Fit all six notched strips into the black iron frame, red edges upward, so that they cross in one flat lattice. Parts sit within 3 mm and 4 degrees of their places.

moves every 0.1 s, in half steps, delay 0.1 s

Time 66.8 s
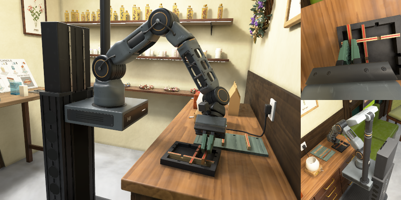C512 R544575406472573438409500540007e512473463

R500512500
R500512500
R500512500
R500510500
R500510500
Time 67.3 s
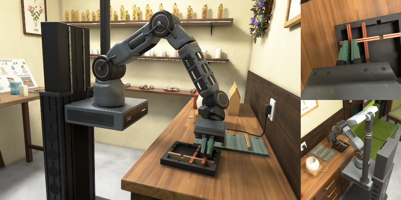C512 R544579406472573438409500540007e513475462

R500508500
hold
R500502500
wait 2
R500502500499500502510
hold
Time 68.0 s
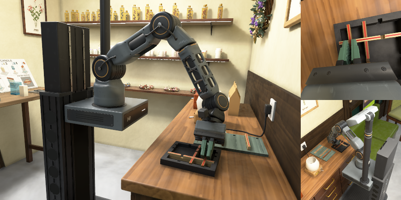C512 R544580406472573438409500540007e514476462

R500502500500500500500
hold
R498498499
R500494500
R500484500
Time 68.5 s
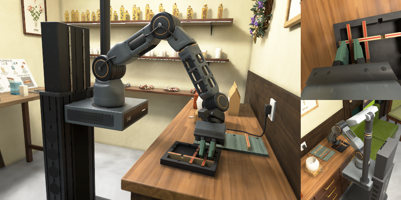C512 R544580406472573438409499540017e514476462

R499466502
R507452511500500500510
R524446536500498500500
R540452562
R550474583500496500500
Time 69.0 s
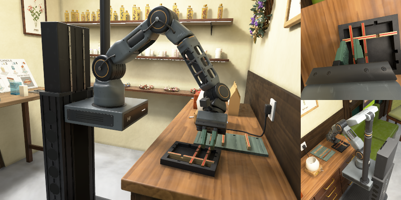C512 R546571409473573438408500540021e511470466

R557494592502496501500
R558502594502496501500
R558502594501496498500
R558502594501496498500
R557504592502496501500
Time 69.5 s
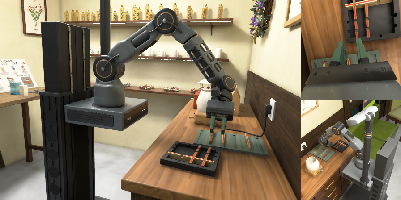C512 R562567434475574437407500536027e516471479

R556510589502496501500
R546518575
R527526543501498498500
R511526517
R503514503
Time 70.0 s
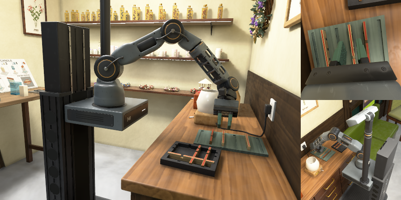C512 R575571454477574437406500534027e523478490

hold
R500500500
hold
R498502499500500500491
R501506498
R501514498499500502500
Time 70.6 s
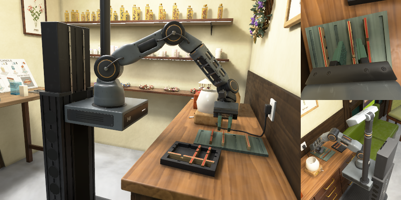C512 R575573455478574437406500534027e523480490

R501522498
R498524499499498502500
R500520500
R500516500
R500510500
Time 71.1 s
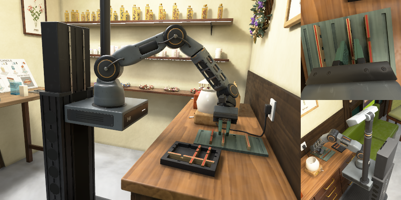C512 R575578454477574436406499533018e525483490

R500506500
hold
hold
R500500500500500500482
hold
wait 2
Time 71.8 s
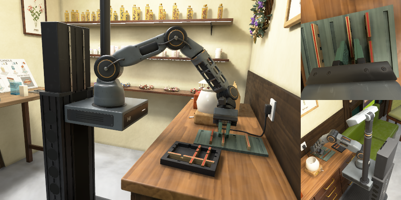C512 R575580455477574436406499533018e526484490

hold
hold
hold
hold
R500494500
R500488500
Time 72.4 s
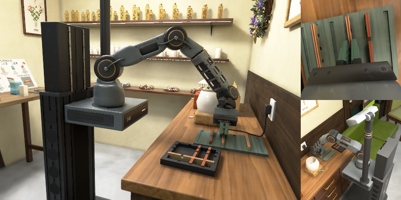C512 R575580455477574436406499533007e526485490

R498472499
R499456497503498499500
R494454494511486499500
R489462490518476502500
R486474487522472503500
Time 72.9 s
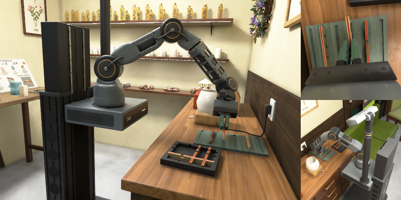C512 R574571454482577439403498526007e522477490

R484484486522470503500
R480492485520470503500
R478496484521470501500
R479500482519468500500
R479500482517468500500
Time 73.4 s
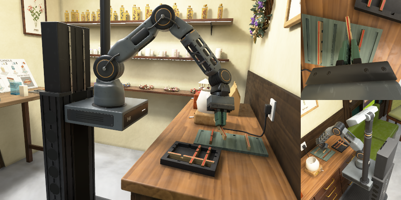C512 R569568450496588453400493496007e513465485

R477500481516468497500
R477500481515466494500
R476500479511466493500
R476500479509466493500
R474500478508466490500
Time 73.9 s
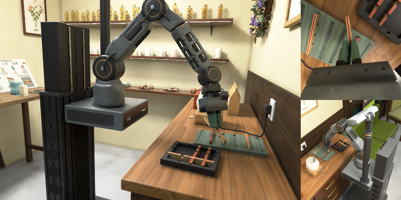C512 R562568445512593466407499464007e504458479

R474500476505466487500
R474500476501466485500
R473500474498466487500
R473498474494468485500
R472498476493468485500
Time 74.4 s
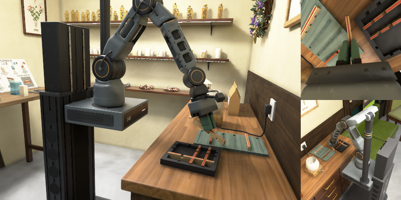C512 R555568438533591475424510436007e496454474

R474498478490472486500
R474498476486474485500
R474498472480476485500
R472500471477476486500
R471506473477476488500
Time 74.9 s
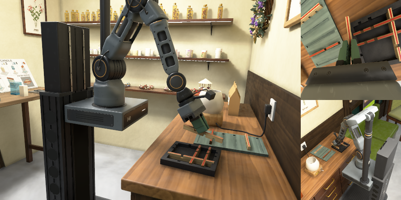C512 R548568432552582476445510417007e490452469

R471514473477478488500
R476522477482484492500
R486530487490490499500
R493524495
hold
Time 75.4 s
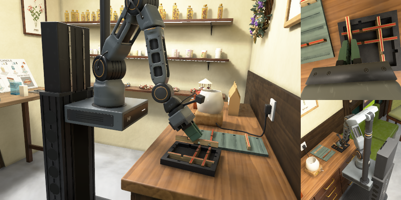C512 R542573427561574473459500409007e491456461

hold
R500500500
R500500500500498500500
R503504499
R503508499499500502500
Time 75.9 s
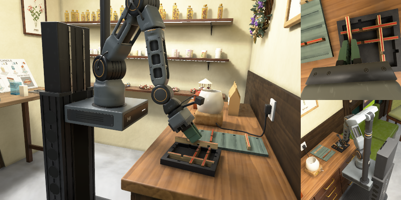C512 R542574427561574473460500409007e491457460

R503510499
R501510498
R500510500
R500510500
R500510500
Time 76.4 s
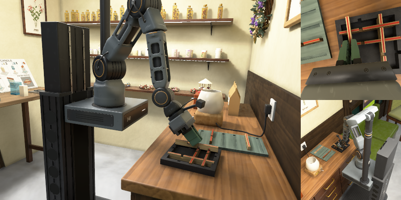C512 R542576427561575473460500409007e493459458

R498512499
R500512500
R500514500
R501512498
R500510500
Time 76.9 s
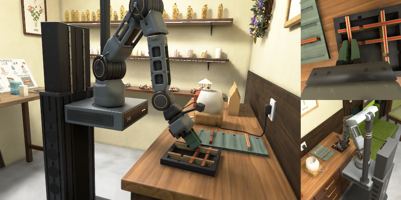C512 R542580427561575473460500408007e495461457

R500508500
R500504500
hold
hold
R500500500500500500500
hold
hold
hold
R500500500500500500510
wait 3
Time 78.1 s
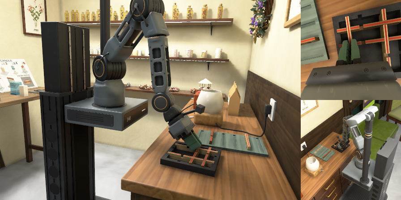C512 R542581427560575473460500409007e495462456

hold
hold
hold
R500496500
R500490500
R500476500
